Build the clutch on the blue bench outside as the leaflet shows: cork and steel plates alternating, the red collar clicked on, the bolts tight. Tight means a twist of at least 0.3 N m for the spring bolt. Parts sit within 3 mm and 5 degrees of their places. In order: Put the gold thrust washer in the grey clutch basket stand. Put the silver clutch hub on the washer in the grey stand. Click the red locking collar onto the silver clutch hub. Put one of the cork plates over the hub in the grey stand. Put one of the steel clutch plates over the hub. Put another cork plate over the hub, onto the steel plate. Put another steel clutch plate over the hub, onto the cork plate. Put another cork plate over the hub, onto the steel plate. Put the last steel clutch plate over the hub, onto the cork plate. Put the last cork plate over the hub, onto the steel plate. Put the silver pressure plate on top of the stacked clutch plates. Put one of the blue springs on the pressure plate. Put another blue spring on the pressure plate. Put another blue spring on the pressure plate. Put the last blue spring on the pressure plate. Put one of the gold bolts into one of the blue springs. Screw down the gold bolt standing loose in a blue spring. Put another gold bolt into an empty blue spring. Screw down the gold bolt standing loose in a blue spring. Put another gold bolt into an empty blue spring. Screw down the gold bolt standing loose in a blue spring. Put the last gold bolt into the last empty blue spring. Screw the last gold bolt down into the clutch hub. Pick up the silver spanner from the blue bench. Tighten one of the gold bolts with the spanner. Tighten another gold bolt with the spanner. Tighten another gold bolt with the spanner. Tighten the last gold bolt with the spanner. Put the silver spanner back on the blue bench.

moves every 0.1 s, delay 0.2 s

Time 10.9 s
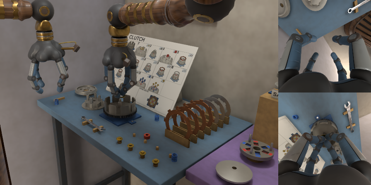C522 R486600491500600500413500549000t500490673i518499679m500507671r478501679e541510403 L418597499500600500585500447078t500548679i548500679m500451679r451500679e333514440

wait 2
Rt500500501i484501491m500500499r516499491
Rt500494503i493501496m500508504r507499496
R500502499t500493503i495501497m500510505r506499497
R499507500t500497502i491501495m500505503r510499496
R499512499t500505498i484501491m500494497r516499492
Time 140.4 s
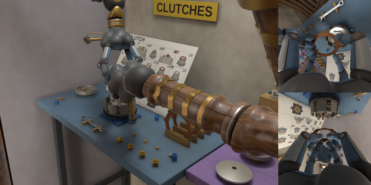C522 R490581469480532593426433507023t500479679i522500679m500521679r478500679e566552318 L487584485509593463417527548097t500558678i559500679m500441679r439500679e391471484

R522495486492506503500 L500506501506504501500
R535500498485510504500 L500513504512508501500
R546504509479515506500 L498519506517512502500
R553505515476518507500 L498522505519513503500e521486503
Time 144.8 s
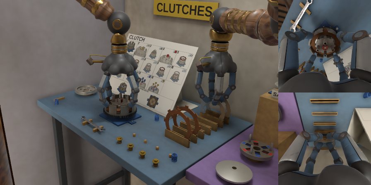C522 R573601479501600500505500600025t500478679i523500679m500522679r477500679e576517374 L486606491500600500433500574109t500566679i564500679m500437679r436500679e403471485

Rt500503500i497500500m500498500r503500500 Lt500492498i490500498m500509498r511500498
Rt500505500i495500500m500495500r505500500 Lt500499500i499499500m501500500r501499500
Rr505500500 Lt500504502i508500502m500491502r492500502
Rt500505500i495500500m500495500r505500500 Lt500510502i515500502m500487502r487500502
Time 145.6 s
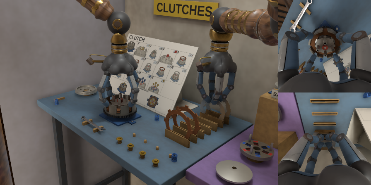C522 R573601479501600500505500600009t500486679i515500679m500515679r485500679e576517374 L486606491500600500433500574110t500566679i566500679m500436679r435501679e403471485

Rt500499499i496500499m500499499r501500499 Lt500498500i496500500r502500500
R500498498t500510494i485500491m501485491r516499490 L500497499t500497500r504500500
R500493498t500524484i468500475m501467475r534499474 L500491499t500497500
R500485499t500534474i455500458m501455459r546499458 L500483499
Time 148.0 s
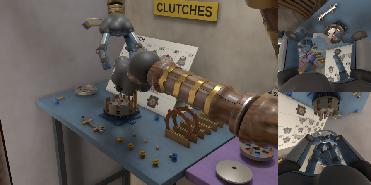C522 R491580470481535592427433510000t500491677i510500678m499510677r490501678e565553320 L486572490507595468417523551108t500564679i564500679m500436679r436500679e390461485

R499504505
R500501501
hold
hold
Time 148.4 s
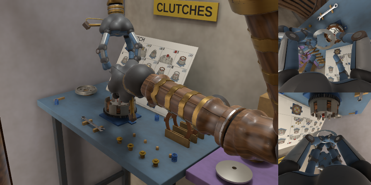C522 R490583473480533592426433508000t500491677i510500678m499510677r490501678e561556321 L486572490507594468417523551108t500564679i564500679m500436679r436500679e390461485

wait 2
L500504497498500500500t500502500i502500500m500498500r498500500
L501509495496499500500
L501512494495499499500
R500499499501500500500 L501512494495500499500
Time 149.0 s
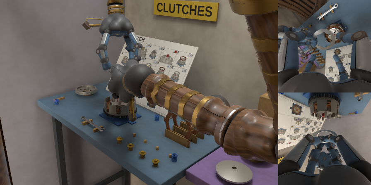C522 R490583473480533592426433508000t500491677i510500678m499510677r490501678e561555321 L486574489507594466417524550110t500565679i564500679m500435679r435500679e390464485

L501513493
L501514492
Rt499531476i456501459r545497459 L501514492e506507500
R501499498 L502511493
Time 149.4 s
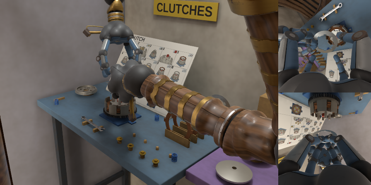C522 R490583473480533592426433508000t500491677i510500678m499510677r490501678e561556321 L486580487508592461417528548112t500565679i565500679m500434679r434500679e391471484

L501505496
hold
hold
hold
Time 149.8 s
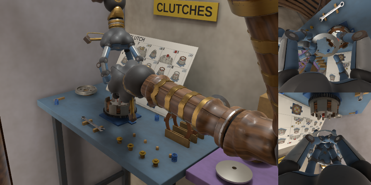C522 R490583473480533592426433508000t500491677i510500678m499510677r489501678e561556321 L487584485508592461417528548112t500566679i565500679m500434679r434500679e392472484

Lt500494500i494500500m500505500r506500500
Lt500488500i489500500m500511500r511500500
Lt500487500i488500500m500512500r512500500
Lt500487500i488500500m500512500r502500500
Lt500498500i498500500m500501500r502500500
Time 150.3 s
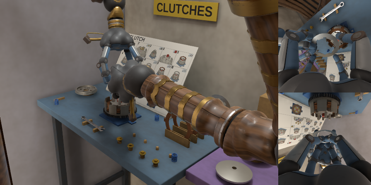C522 R490583473480533592426433508000t500491677i510500678m499510677r489501678e561556321 L487584485508592461417528548097t500558679i558500679m500441679r441500679e392471484

Lt500491497i488500497m500512497r514500497
Lt500485494i478500492m500523492r526500492
Lt500478492i468500488m500532489r534500489
hold
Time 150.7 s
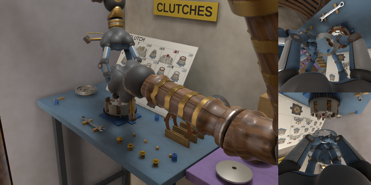C522 R490583473480533592426433508000t500491677i510500678m499510677r489501678e561556321 L487584485508592461417528548084t500550679i552500679m500447679r445500679e392471484

hold
Rt499516489i475501482m501475482r526497482
Rt500501500i499500500m500499500r501500500 Lm500532488
Rt500499500i501500500m500501500r499500500
Rt500499499i501500499m500501499r499500499
Rt500499499i501500499m500501499r499500499
Rt500498499i502501499m500501499r499500499
Rt500492500i509501500m501507500r493499500
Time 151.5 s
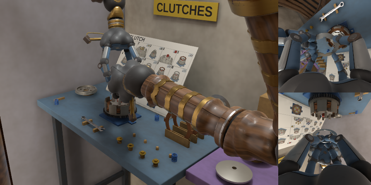C522 R490583473480533592426433508006t500487678i512500678m499513678r486501679e561556321 L487584485508592461417528548084t500550679i552500679m500447679r445500679e392472484

Rt500490500i511501500
Rt500492501i509500501m501506501r494499501
Rt500498501i503500501
hold
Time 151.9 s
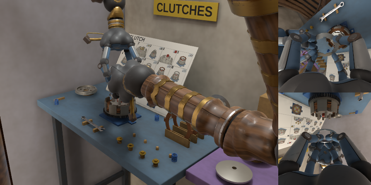C522 R490583473480532593426433508021t500479677i521500678m499519678r481500678e561556321 L487584485508592461417528548084t500550679i552500679m500447679r445500679e392472484

Rr499500500
hold
Rm500501500
hold
R501498495
R502496490
R504493482
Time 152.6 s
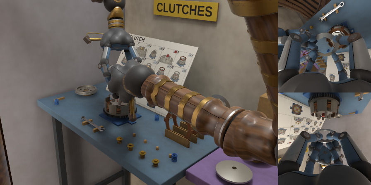C522 R490583473480532593426433508023t500478678i522500679m500521678r479500679e561556320 L487584485508592461417528548084t500550679i552500679m500447679r445500679e392472484

R507490474
R512490472497502501500 L501501499502501500500
R518493476491506503500 L501503500504502500500
R526498483483512505500 L500509502509505501500
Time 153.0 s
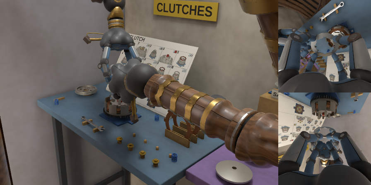C522 R493579463481534592427433510024t500478678i522500679m500522678r479500679e566553313 L487584485508592462417527549084t500550679i552500679m500447679r445500679e392471484

R533502490476517507500 L498516504516509502500
R538504494472520508500 L498521506520512502500
R539505495471521508500 L499521506520513502500e524485503
R539505495471521508500 L499517504517511502500e521488502
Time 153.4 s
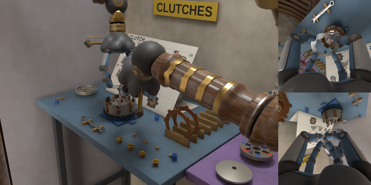C522 R507581458496560580440435546024t500478678i522500679m500522678r479500679e569551317 L486591488503598481424514563083t500550679i552500679m500447679r445500679e396468485

R539505495471521508500 L499511502513507501500
R539506496470521508500 L499506501507504501500
R539506496470522508500
R539506497471521508500 L500499499501500500500
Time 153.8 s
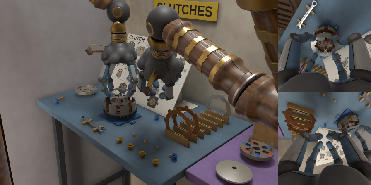C522 R525584455506588547468457585024t500478678i522500679m500522678r479500679e564551332 L486597491500600499432500573083t500550679i552500679m500447679r445500679e402464486

R537505497473520508500
R531503497477517506500
R521501498484511504500
R512500498492506502500
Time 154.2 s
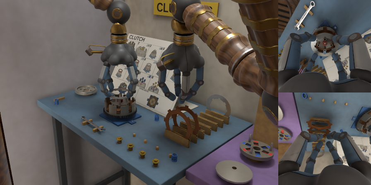C522 R540588452502600508499492600024t500478678i522500679m500522678r479500679e566544349 L486597491500600500432500573083t500550679i552500679m500447679r445500679e402464486

R505500498497503501500
hold
hold
hold
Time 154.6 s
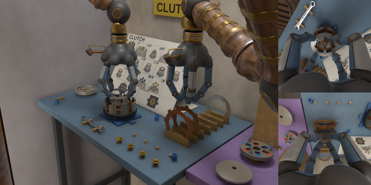C522 R543588452500600500505500600024t500478678i522500679m500522678r479500679e566542353 L486597491500600500432500573083t500550679i552500679m500447679r445500679e402464486

R499504499t500499500i501500500m500501500r499500500e502498501 L500504499
R499510499501500499500e501500500 L500508500
R499515499 L500510499499500499500
R499518499 L500510499
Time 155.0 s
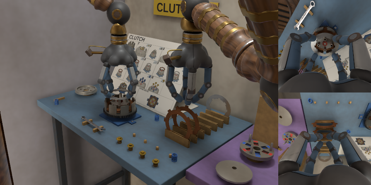C522 R543590452500600500505500600025t500478678i523500679m500522678r478500679e567542352 L486599491500600500432500573083t500550679i552500679m500447679r445500679e403465486

R500517499 L500510499500500500500
R500514498 L500509499
R500507498 L500508499
L500507499e508504500
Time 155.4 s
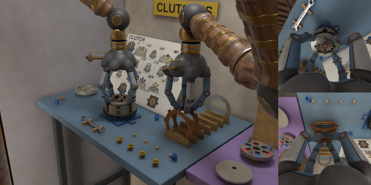C522 R543598452501600500505500600025t500477678i523500679m500523678r478500679e565545351 L486604491500600499432501573083t500550679i552500679m500447679r445500679e403469485

R500499499 Le507502500
hold
hold
hold
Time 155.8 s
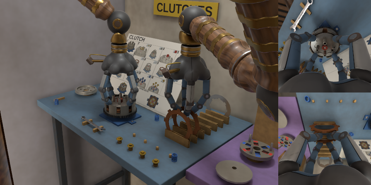C522 R543598452501600500505499600025t500477678i523500679m500523678r478500679e565545351 L486606491500600499432501573083t500549679i552500679m500447679r445500679e404470485

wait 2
Lt500481494i471500490m500529490r530500490
Lt500491497i484500495m500517495r518500495
Lt500503500i499500499m500502499r503500499
Lt500507500i505500500m500497500r498500500
Lt500508500i505500500m500496500
Li506499500r497501500
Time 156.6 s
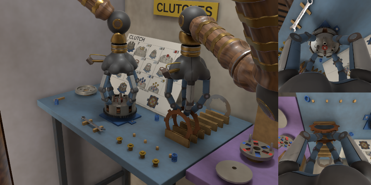C522 R543598452501600500505500600025t500477678i523500679m500523678r478500679e565545351 L486606491500600499432501573085t500551678i553500679m500447679r446499679e404470485

Lt500506501r496501500
Lt500505501i503499500
Lt500504501r497501500
hold
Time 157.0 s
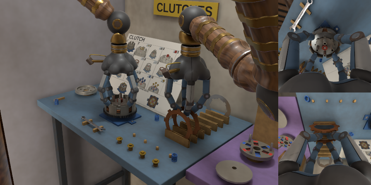C522 R543598452501600500505500600025t500477678i523500679m500523678r478500679e565545351 L486606491500600499432501573095t500558679i558500679m500443679r443500679e404470485

Lt500501500m500501500r500501500
Lt500496499i494500499m500506499r506500499
Lt500492498i489500498m500512497r512500498
Rt500504500i496500500m500496500r505500500 Lt500490498i485500497m500514497r515500497
L500500498t500493499i491500498m500507498r508501498
Rt500504500i495500500m500496500r505500500 Lt500506502i508500502m500490502r491501502
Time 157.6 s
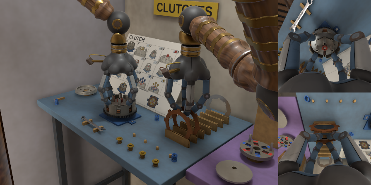C522 R543598452501600500505500600024t500478678i522500679m500522679r478500679e565545351 L486606491500600499432500573079t500552677i549500677m500453677r452499677e404470485

Rt500504500i495500500m500495500r505500500 Lt500509502
Rt500504500i495500500r505500500 Lt500510502r490500502
Rt500504500i495500500m500495500r505500500 Lt500509502
Rt500504500i495500500m500495500r506500500 Lt500508502i504499501r497500501
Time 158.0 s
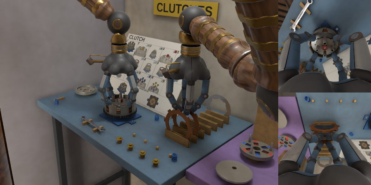C522 R543598452501600500505500600013t500484679i517500679m500517679r485500679e565545351 L486606491500600500432500574090t500554678i554501678m500445678r445500679e404470485

Rt500501500i494500500m500495500r501500499 L500499499500500500500
Ri497500498m500498499r503500498 Lt500503500
Rt500503498i495500496m501495496r506499496 Lt500501500r498500500
Ri496501497m501496497 Lt500499500i499500500
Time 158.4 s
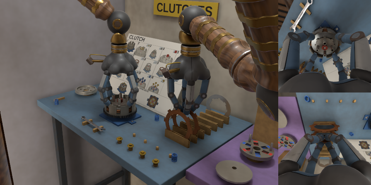C522 R543598452501600500505500600008t500485679i513500680m499513680r486501680e565545351 L486606491500600500433500574098t500561680i557500679m500444679r443500679e405470485

hold
Rt500512493i482501490m501483490r519499489 Lt500498500
Rt500524483i465501473m500466474r536499473 Lt500498499
Rt500533474i455501458m500455459r547499457 Lt500497499
Rt500531475i456502460r546499458 Lt500497499r500501500
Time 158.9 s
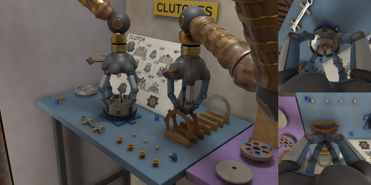C522 R543598452501600500505500600004t500488677i511499678m500511678r489501678e565545351 L486606491500600500432500574096t500560680i557500679m500444679r442500679e404470485

Rt500530476i458502461m501457461r545498459
Rt500530477i458502462 L499500498t500498500
R500497499 L499498498500499500500t500498500r501501500
R500492499 L499492498
R500486498 L499485499
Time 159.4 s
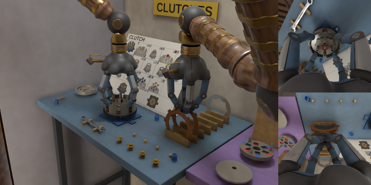C522 R543598452501600500505500600002t500489676i510499677m499511677r490501678e565545351 L486605491500600499432500573094t500557679i557500679m500444679r443500679e404470485

R500479498 L500475499
R498476499501499500500 L501466498498498499500r500499500e494481501
R490480501506495499500 L501458499492494499500t500501500e488482500
R481486503512491497500e500505490 L500455499485489499500e483491499
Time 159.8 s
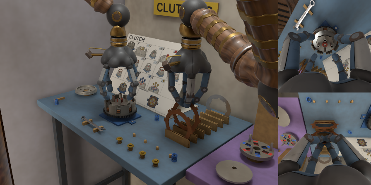C522 R542590452501600501505499600002t500489676i510499677m499511677r490501678e566543352 L486596491501600499431502572093t500556679i557500679m500444679r443501679e401463486

R471492504519486494500e497515480 L500454499482486498500e481499499
R465496505524482492500e494521471 L500459499482487498500e483504498
R462495507526481492500e491518465 L500469500486491499500e491505499
R461497507527481493500i458503462r545497459e492517463 L501482499491494499500e497506500
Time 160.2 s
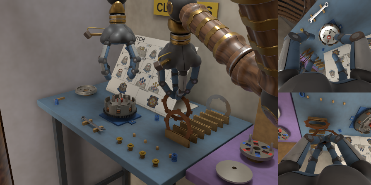C522 R529586456507594533480469593002t500489676i510499677m499511677r490501678e564548343 L486575490506596474419520555094t500557679i557500679m500444679r443500679e392459485

R462497507527481493500e495513463 L501492498
R463497507527480492500e500508465
R463497508527480492500e505503469 L501500499499500500500
R463498508527480493500e508500474
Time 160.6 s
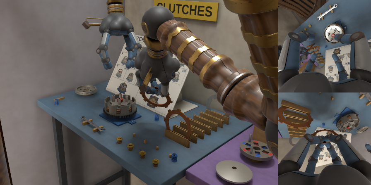C522 R514584461504577564454445569002t500489676i510499677m499511677r490501678e562554328 L486572490507595469417523550094t500557679i557500679m500444679r443500679e390459485

R463498508527480493500e508498479
R464499508526481493500e504500484
R469501510523484494500 L500499498
R476503512517487496500t499530477i458504462m500457461r545496459
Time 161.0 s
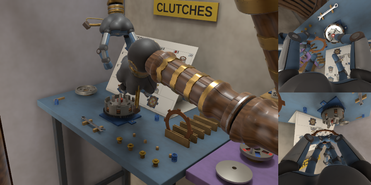C522 R495581467487543589430432523002t500489676i510499677m500511677r490501678e563554319 L486572490507594468417523550094t500557679i557500679m500444679r443500679e391460485

R486504512509492498500
R494505510504497499500
R500503505
hold
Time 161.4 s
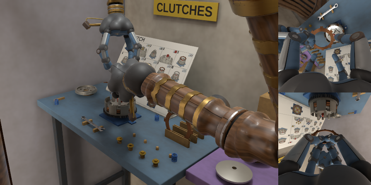C522 R489582472480533592426433508002t500489676i510499677m499511677r490501678e560556319 L486572490507594468417523550094t500557679i557500679m500444679r443500679e391460485

hold
hold
L500504496499500500500t500504500i504500500m500496500r496500500
Rt499529477i458505462r545495459 L500509494497499500500t500509500i510500500m500490500r491500500
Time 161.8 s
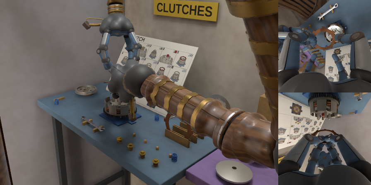C522 R490582472480532592426433507002t500489676i510499677m499511677r490501678e560557319 L486572490507594468417523550094t500557679i557500679m500444679r443500679e391460485

L499511494496499500500t500514500i515500500m500485500r486500500
L499511494497499499500t500512500m500487500r488500500
R500499499 L500513492r492500500
L502515492e506511500
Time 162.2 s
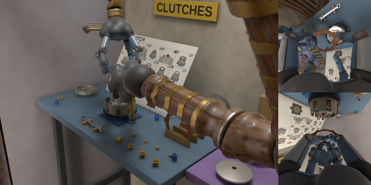C522 R490583473480533592426433508002t500489676i510499677m499511677r490501678e560557319 L486577488508593463416526548120t500570679i570500679m500431679r431500679e390465485

L503514492i502500500e507509500
L502511494e506507500
L500506496
hold
